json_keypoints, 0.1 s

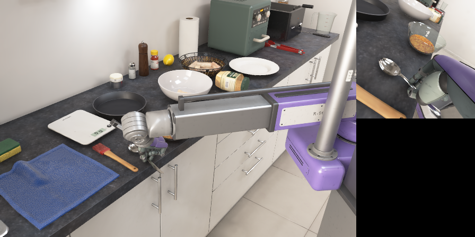R 74 707 928, 14 16 -98, 73 -68 0, 6, tips 16 38 123, 23 61 123, 6 57 123, -8 29 70, -17 31 61. Camera -855 725 1606, 86 -11 -50, -11 -99 2
{"arm": {"points": [56.9, 688.0, 1045.1, 64.6, 716.0, 927.9, 83.9, 697.9, 927.9], "thumb": [16.0, 37.6, 122.6], "index": [23.0, 60.8, 122.5], "middle": [5.9, 57.3, 123.5], "ring": [-8.2, 29.0, 70.2], "little": [-17.0, 30.8, 61.4]}}

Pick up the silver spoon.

{"arm": {"points": [57.1, 688.2, 1045.3, 64.1, 716.6, 928.0, 84.5, 697.4, 928.0], "thumb": [16.0, 36.7, 122.1], "index": [23.0, 62.5, 122.5], "middle": [5.8, 57.3, 123.1], "ring": [-8.3, 29.0, 70.6], "little": [-16.6, 30.8, 62.5]}}
